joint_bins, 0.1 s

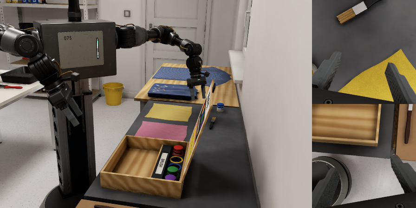R joints 116 38 -122 113 -39 8 102, 539 -160 275, 19 44 -88, 91 -42 -1, 80. L joints 94 120 -109 109 -58 -4 77, 207 668 124, 29 1 -96, 0 -100 -2, 70. Torso joints 735. Base. Camera 1540 -438 693, -80 49 -34, 51 86 2

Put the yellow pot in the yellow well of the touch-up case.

128 128 128 128 128 128 128 185 127 131 127 113 131 137 119 161 128 128 128 128
